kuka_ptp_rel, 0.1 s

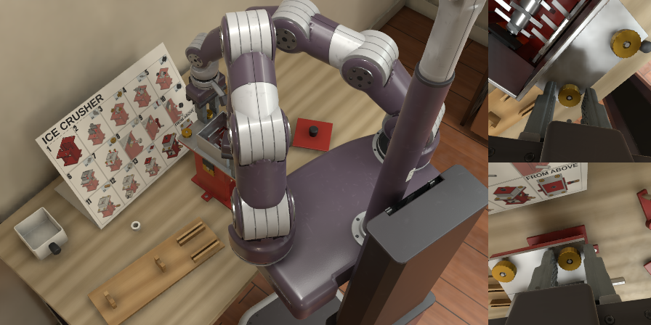R joints -29 47 21 67 0 45 16, 492 49 173, -1 0 -100, 21 -98 0, 33. L joints -26 22 21 132 -3 5 -14, 289 77 177, 0 0 -100, -69 -73 0, 33. Torso joints 824. Base. Camera -363 520 1364, 47 -32 -83, -57 -82 0

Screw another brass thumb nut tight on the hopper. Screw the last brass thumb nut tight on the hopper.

R: PTP_REL {A1 -0.04, A2 0.09, A3 -0.04, A4 -0.14, A5 -0.17, A6 0.09, A7 -12.85}
L: PTP_REL {A1 -0.06, A2 -0.06, A3 0.06, A4 -0.03, A5 -0.35, A6 0.07, A7 13.19}
